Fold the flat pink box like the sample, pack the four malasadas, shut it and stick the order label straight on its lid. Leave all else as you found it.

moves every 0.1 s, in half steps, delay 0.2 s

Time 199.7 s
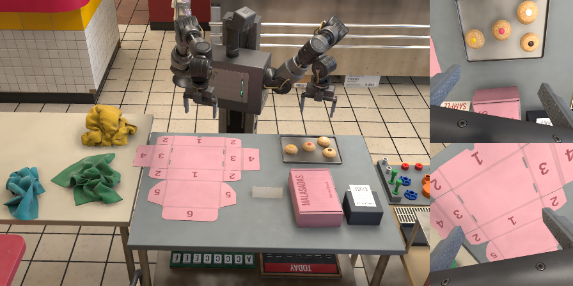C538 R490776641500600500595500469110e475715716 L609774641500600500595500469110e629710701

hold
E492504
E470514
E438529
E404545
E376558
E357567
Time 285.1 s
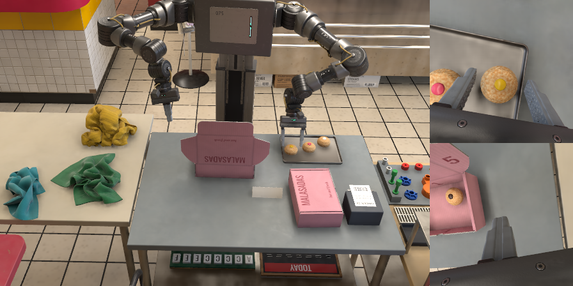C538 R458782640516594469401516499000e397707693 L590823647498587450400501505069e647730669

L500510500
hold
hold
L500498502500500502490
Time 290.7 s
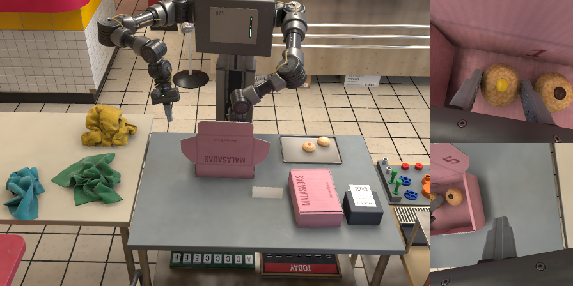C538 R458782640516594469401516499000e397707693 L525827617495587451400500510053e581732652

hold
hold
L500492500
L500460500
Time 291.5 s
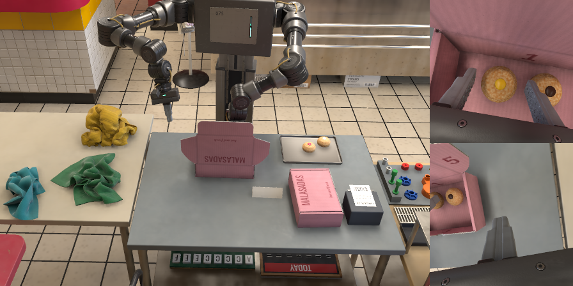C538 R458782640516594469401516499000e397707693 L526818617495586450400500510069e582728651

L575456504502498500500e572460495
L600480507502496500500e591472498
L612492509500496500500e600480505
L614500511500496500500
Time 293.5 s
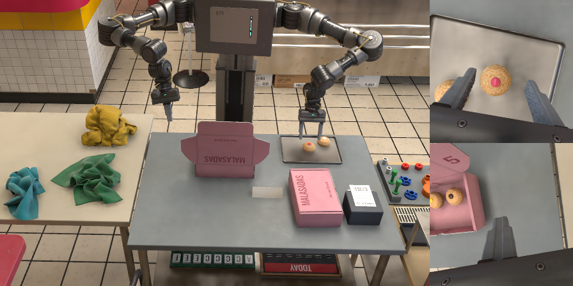C538 R458782640516594469401516499000e397707693 L610815651498595468400500505069e664718683

hold
L500500500
L500504500
L500530500e495512495
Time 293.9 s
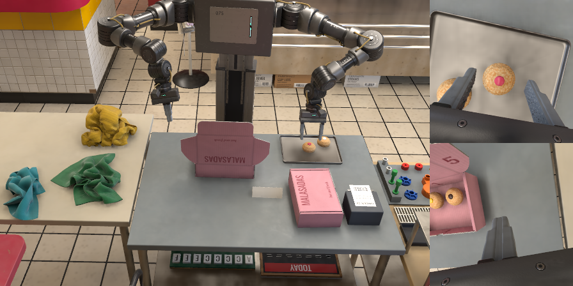C538 R458782640516594469401516499000e397707693 L610815651498595468400500505069e665719684

L498556500e491526491
L500564500
L500552500
L500530502
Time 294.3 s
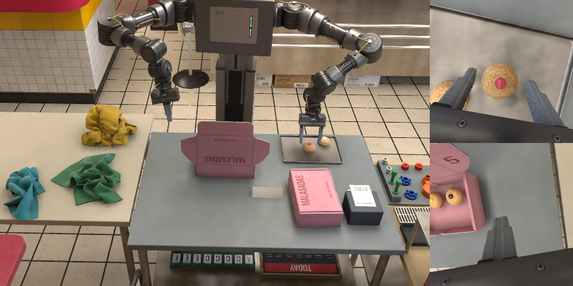C538 R458782640516594469401516499000e397707693 L610823651499595468400500505069e664721683

hold
hold
L500500500500500500486
hold
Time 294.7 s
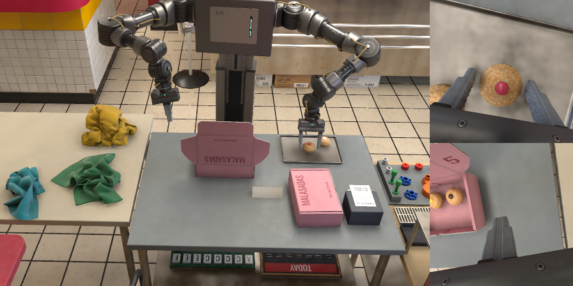C538 R458782640516594469401516499000e397707693 L610828651498595468400500505069e663725683

L500500500
hold
L500496500
L500480500
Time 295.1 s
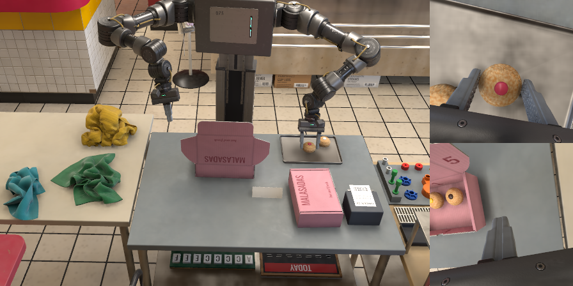C538 R458782640516594469401516499000e397707693 L610828651498595468400500505058e663725683

L500460500
L500444500
L500444500
L500462500
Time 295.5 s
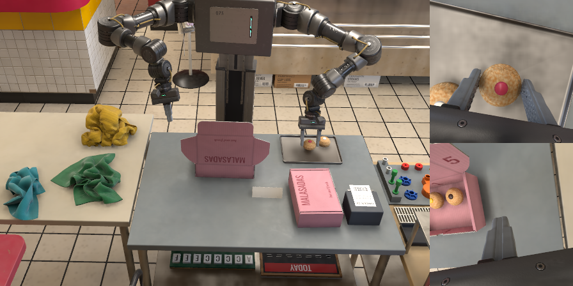C538 R458782640516594469401516499000e397707693 L611823651498595468400500505057e664723684

L500484500
L500498500
hold
hold
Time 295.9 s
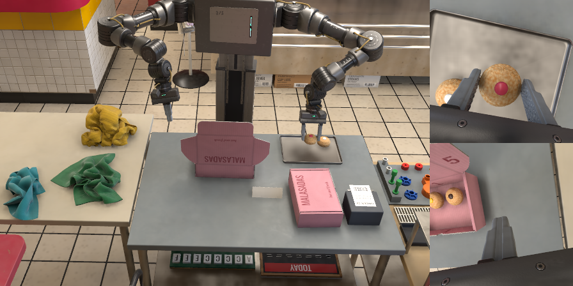C538 R458782640516594469401516499000e397707693 L611817651498595468400500505057e665719684

L478470483
L453442464
L428428447e432452430
L419438438e421450422
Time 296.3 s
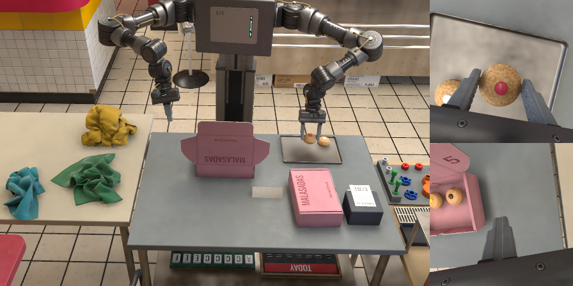C538 R459782640516594469401516499000e397707693 L608813649498595467400500505057e664718683

L413458433
L408478429
L405492434
L399496437
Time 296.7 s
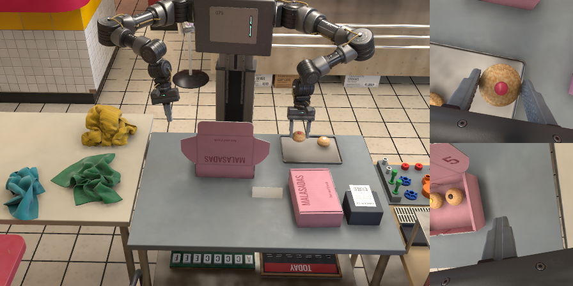C538 R458782640516594469401516499000e397707693 L592803637499595468400500505057e650710669

L393500452
L386500464e387500452
L383500485500504500500e388500460
L381498498498506500500e387500468
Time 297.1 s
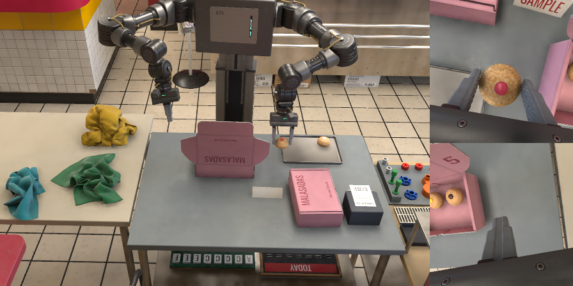C538 R458782640516594469401516499000e397707693 L572803626499595468400500505057e630710657

L383500513500506500500
L384502521500506500500
L382500524500506502500
L384502523498506502500
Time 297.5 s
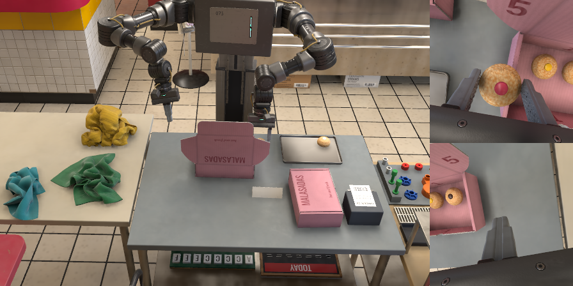C538 R458783640516594469401516499000e397707693 L549803626498595468400500508057e607710650

L382500524498506500500
L384502525500506500500
L390510525500506500500e393512516
L400524521e404518519
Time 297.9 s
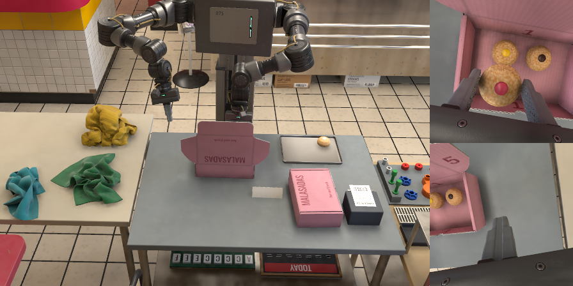C538 R458782640516594469401516499000e397707693 L525803630496595468401500512057e586712649

L429554515e424538520
L459584509500502502500
L484594502
L498588500
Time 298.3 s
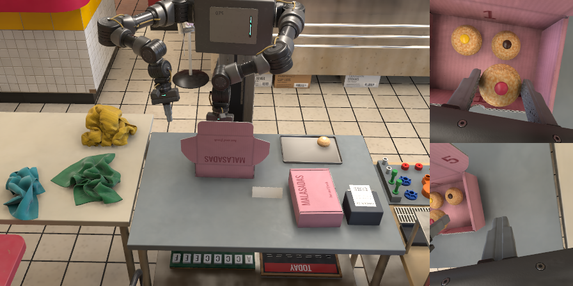C538 R458783640516594469401516499000e397707693 L508810634496595468401500515057e566716653

L502566500
L502546502
L500522500
L500508500500500500512
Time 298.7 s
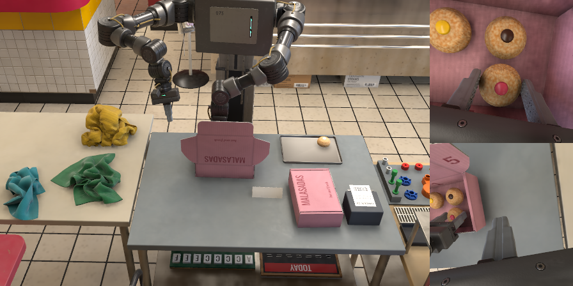C538 R458782640516594469401516499000e397707693 L506826634495595468401500515057e563728656

hold
hold
hold
L500492502
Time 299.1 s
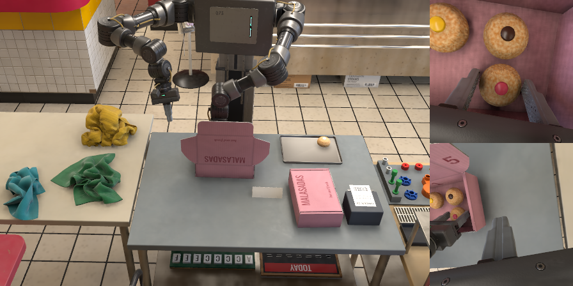C538 R458782640516594469401516499000e397707693 L506828634495595468401500515067e563731656

L500458500
L502420500
L510400497
L522406497
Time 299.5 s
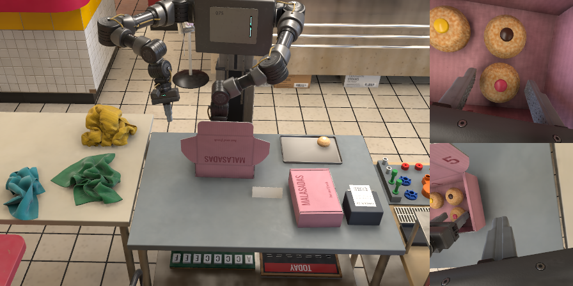C538 R458783640516594469401516499000e397707693 L506823634495595468401500515069e563729656

L551432489500498498500e550444481
L581458483500496498500e572458480
L606484478500494500500
L614494477500494500500
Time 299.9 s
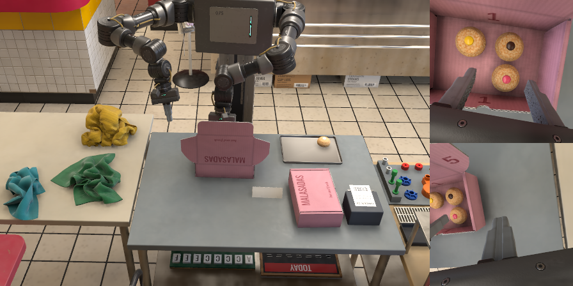C538 R458782640516594469401517499000e397707693 L513807633495595468401500515069e569716652

L618500476500494500500
L618500476500494500500
L616500477502494500500
L616500479e608486510
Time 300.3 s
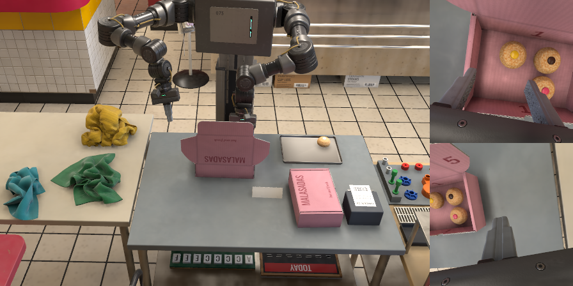C538 R458782640516594469401516499000e397707693 L535806628496594467401500511069e589713649

L619498482500496498500e607486514
L618498491500494500500
L618500505500494500500
L617498517498496500500
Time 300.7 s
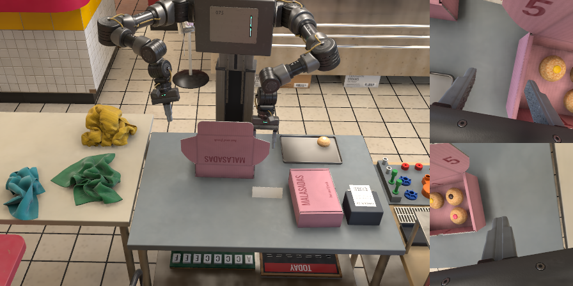C538 R458782640516594469401516499000e397707693 L558805625498595468400500508069e611711651

L611500534
L607500546
L600500557498500500500e601496559
L599498564
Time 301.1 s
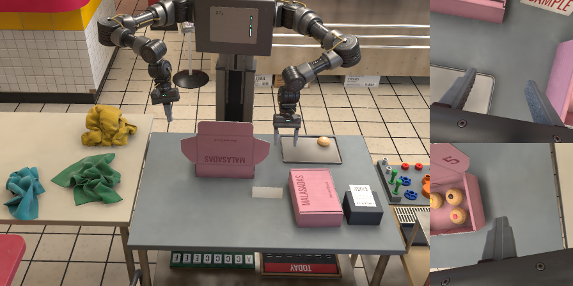C538 R458782640516594469401516499000e397707693 L581805629498594467400500505069e633711659

L598500568
L598500568498500500500
L598506568
L597512566
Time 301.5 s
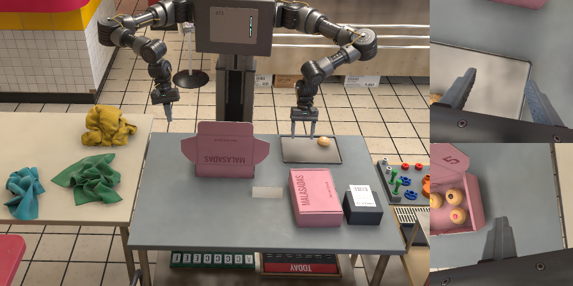C538 R458782640516594469401516499000e397707693 L598805640498594466400500505069e654711672

L593526564
L587538561
L571544551498500498500
L558540539
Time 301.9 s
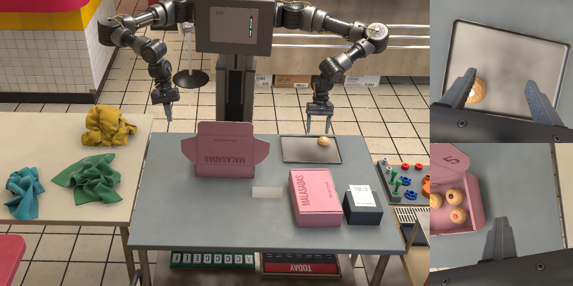C538 R458782640516594469401516499000e397707693 L619809654498594465400499505069e672714693

L533526524
hold
hold
hold
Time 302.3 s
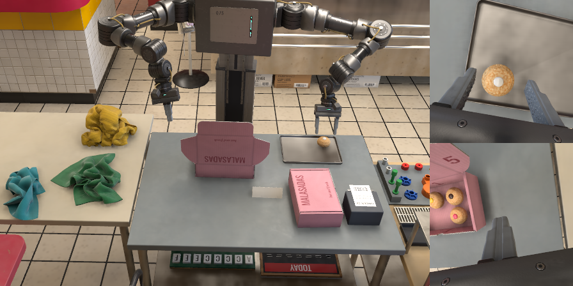C538 R458782640516594469401516499000e397707693 L629815661498593464400500505069e680717708

hold
L500530500500498502500
L500558502e489516479
L502568502e487522476
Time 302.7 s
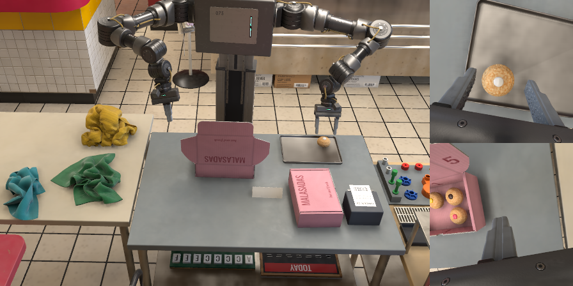C538 R458782640516594469401516499000e397707693 L629815661498593464400500505069e680718709

L500554500e490524483
L500532500
hold
hold
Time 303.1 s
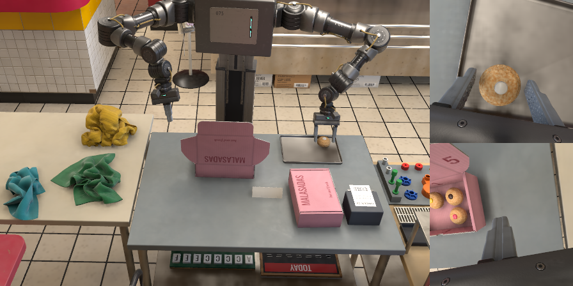C538 R458783640516594469401516499000e397707693 L629827661498593464400500504069e678721705

L498498502500500500486
hold
L500500500
hold
